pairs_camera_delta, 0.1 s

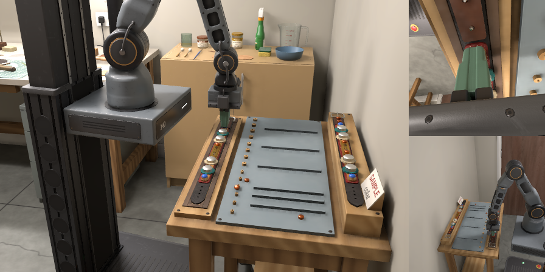R 62 -45 1306, 0 91 41, 98 8 -18, 0. Base. Camera 528, -1 -91 -41

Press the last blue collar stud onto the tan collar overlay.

position x=+0 y=+1 z=+0 grip=+1 | base forward=+0 left=+0 turn_left=+0.0
